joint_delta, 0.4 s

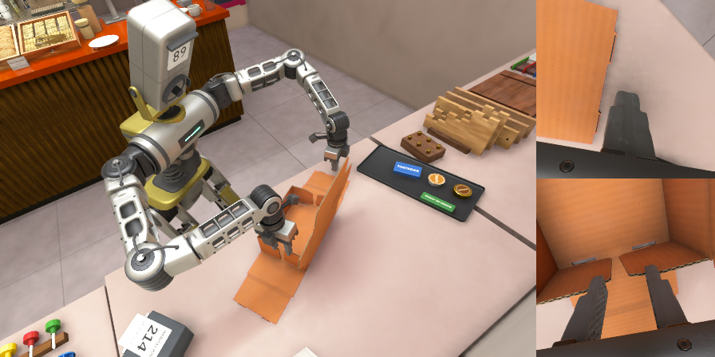R joints 83 36 -83 100 -100 90 -25, 468 -132 88, 11 1 -99, 99 -3 11, 37. L joints 103 50 -122 92 -82 68 -144, 475 293 26, 0 0 -100, 2 100 0, 0. Torso joints 331. Base. Camera 717 -488 829, -41 56 -72, 87 48 -12

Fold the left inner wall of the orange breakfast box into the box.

R487495490487498493492502 L481488499494492484510500 T499 B500500500
